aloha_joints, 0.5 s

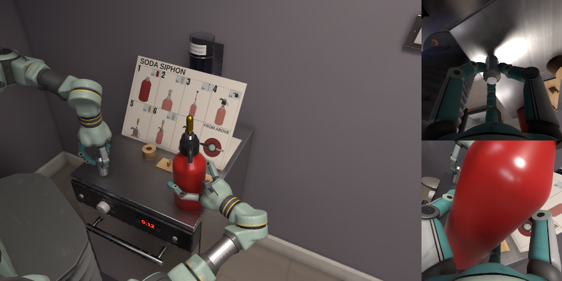R joints 37 4 2 66 -125 114 155, 563 -21 90, -1 100 0, 100 1 0, 87, tips 0 -68 146, 28 32 146, -29 32 146. L joints 87 52 -94 123 -127 104 65, 408 230 57, 0 -1 -100, 90 44 0, 23, tips 0 20 146, 17 -9 146, -17 -10 146. Torso joints 226. Base. Camera 141 -499 725, 57 54 -62, 72 -69 6
[1.521, 0.904, -1.632, 2.155, -2.220, 1.811, 1.138, 0.16, 0.000, 0.020, 0.146, 0.017, -0.009, 0.146, -0.017, -0.010, 0.146, 0.648, 0.064, 0.030, 1.154, -2.183, 1.996, 2.710, 0.61, 0.000, -0.068, 0.146, 0.028, 0.032, 0.146, -0.029, 0.032, 0.146, 0.226, 0.000, 0.000, 0.000]

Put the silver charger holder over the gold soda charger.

[1.656, 0.810, -1.441, 2.055, -2.052, 2.015, 1.507, 0.06, 0.000, -0.005, 0.132, -0.015, 0.009, 0.123, 0.014, 0.008, 0.124, 0.647, 0.064, 0.029, 1.159, -2.186, 1.995, 2.713, 0.51, 0.000, -0.039, 0.147, 0.018, 0.011, 0.142, -0.018, 0.010, 0.143, 0.226, 0.000, 0.000, 0.000]
